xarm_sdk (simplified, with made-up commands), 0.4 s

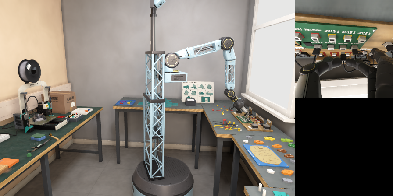R 807 -104 70, 67 -10 -73, 24 97 8, 9, tips 0 -18 159, 30 91 178, 0 14 161, -30 90 178. Base. Camera -506 -1774 635, 19 96 -21, 98 -19 0
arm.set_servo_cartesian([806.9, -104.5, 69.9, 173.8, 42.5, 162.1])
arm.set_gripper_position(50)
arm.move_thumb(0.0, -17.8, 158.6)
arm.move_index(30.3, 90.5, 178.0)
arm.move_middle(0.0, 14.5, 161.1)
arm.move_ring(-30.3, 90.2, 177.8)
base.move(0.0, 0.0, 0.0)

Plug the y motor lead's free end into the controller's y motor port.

arm.set_servo_cartesian([804.8, -104.3, 62.8, 173.2, 41.9, 162.1])
arm.set_gripper_position(0)
arm.move_thumb(0.0, -7.8, 152.6)
arm.move_index(30.3, 93.5, 176.5)
arm.move_middle(0.0, -1.6, 151.9)
arm.move_ring(-30.3, 93.2, 176.8)
